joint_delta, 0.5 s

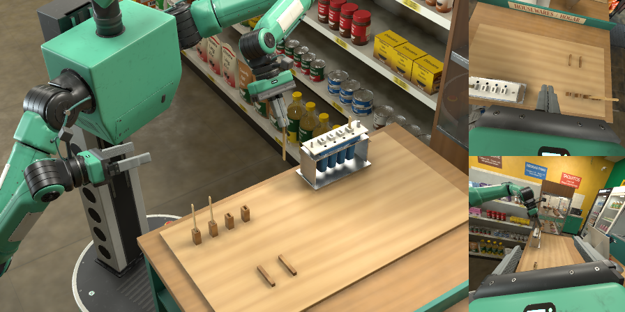R joints 10 51 28 131 -59 65 -47, 425 -282 376, 39 92 -7, 86 -34 38, 110. L joints 113 42 -97 123 -101 72 64, 552 100 278, 52 -20 -83, -35 -93 0, 1. Torso joints 636. Base. Camera 1349 -999 1316, -51 57 -64, 78 63 -5

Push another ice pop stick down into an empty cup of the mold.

R500500499500499500500500 L504640514455562496303499 B500500500
